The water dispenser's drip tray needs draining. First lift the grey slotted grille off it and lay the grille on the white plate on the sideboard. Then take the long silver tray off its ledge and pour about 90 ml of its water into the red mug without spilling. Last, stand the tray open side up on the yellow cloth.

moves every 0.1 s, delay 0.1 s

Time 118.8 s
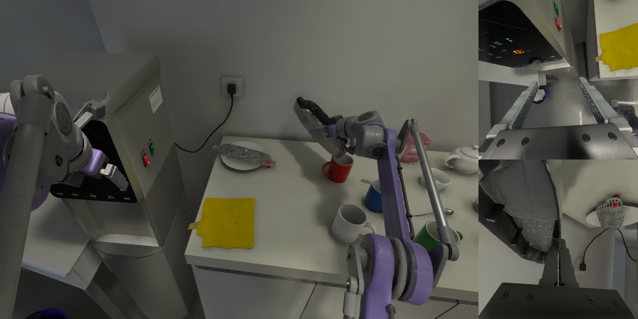C539 R567621441460552575414507450002e562598295 L424587337482586547596525490080e461559212

hold
hold
hold
hold
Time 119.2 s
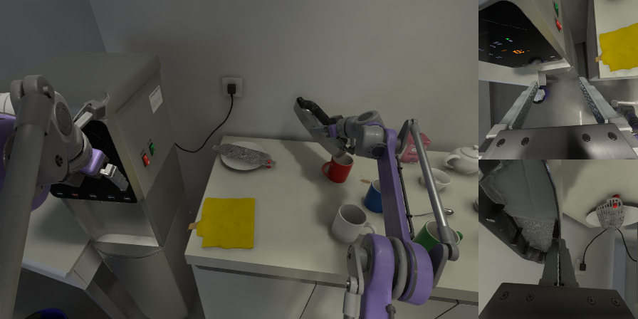C539 R567621441460552575414507450002e562598295 L424587337482586547596525490080e461559212

hold
hold
hold
hold
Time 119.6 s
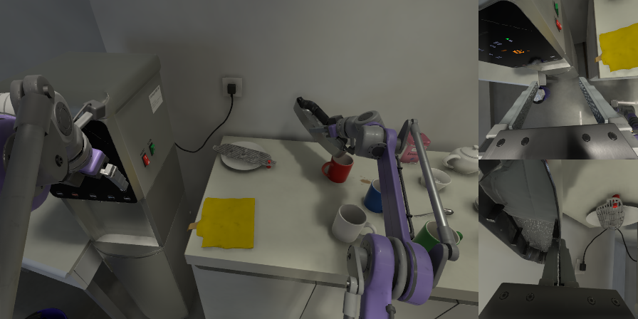C539 R567621441460552575414507450002e562598295 L424587337482586547596525490080e461559212

hold
hold
hold
hold
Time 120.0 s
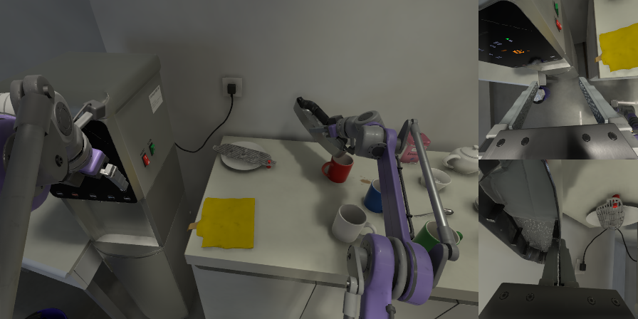C539 R567621441460552575414507450002e562598295 L424587337482586547596525490080e461559212

hold
hold
R500499500
R501498501501500500500
